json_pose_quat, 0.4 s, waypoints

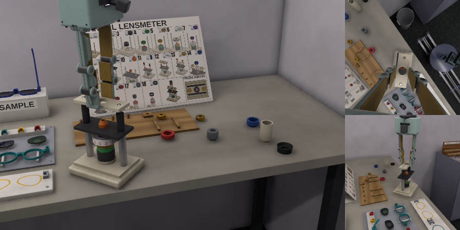R 647 310 204, 0 0 -100, -94 -34 0, 43. Base. Camera 194 -435 547, 61 67 -42, 74 -67 -1
{"arm": {"position": [0.647, 0.310, 0.204], "rotation": [0.000, -0.817, 0.577, -0.002], "gripper": 0.043}, "base": [0.000, 0.000, 0.000]}

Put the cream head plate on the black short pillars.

{"arm": {"position": [0.647, 0.310, 0.189], "gripper": 0.034}}
